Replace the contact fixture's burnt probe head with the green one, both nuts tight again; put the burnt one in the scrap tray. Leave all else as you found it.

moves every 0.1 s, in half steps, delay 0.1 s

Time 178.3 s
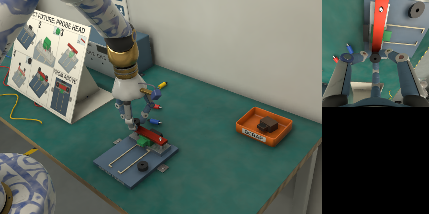C534 R472645452500600500402500482022t500481646i516508646m484511647e451525398

R500498500500610500500i484493491
R500498500500612500500
R500498500498612500500
R500498500498612500500
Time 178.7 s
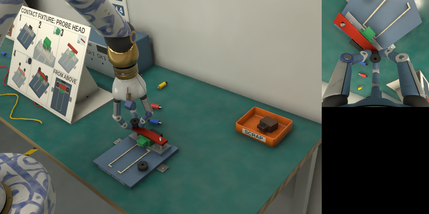C534 R472645452499600500427500569021t500481646i516508646m484511646e445523403

R500498498498610500500
R500498498500612500500
R500498498500612500500
R500498498498612500500
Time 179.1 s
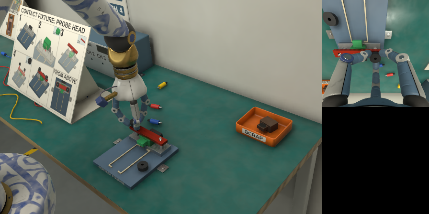C534 R471645452500600501491499600021t500481646i516508646m484511647e439522407

R500498498498612500500
R500498498500612500500
R500498498500612500500e469502527
R500498498498612500500i482494491
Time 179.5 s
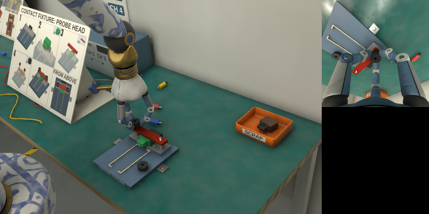C534 R471645452500600501575500566021t500481646i517508646m485511646e433522412

R500498498498612500500
R500498498500612500500
R500498498500612500500
R500498498500610500500
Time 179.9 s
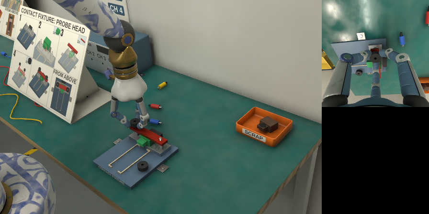C534 R471645452500600501600500499021t500481646i517509646m485511646e427523418

R500498498498612500500
R500498498498612500500
R500498498500610498500
R500498498500612498500
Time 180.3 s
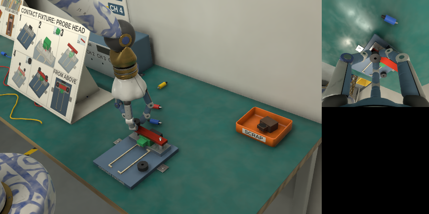C534 R471645452500600500567500426021t500481646i516509646m484511647e421525423

R500498498498612500500
R500498498498612500500
R500498498500612500500
R498498498500612500500
